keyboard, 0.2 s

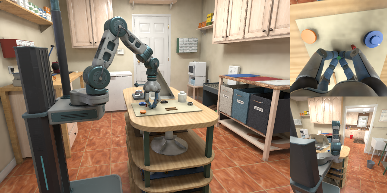R 37 324 1049, 0 100 0, 65 0 76, 11, tips 0 -15 157, 16 0 157, 0 15 158, -14 0 157. Base. Camera 356, -1 25 97, 100 2 0

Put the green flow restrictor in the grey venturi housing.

> r2 x11 thumb 0 3 -1 index -4 0 -2 middle 0 -3 -2 ring 4 0 -2
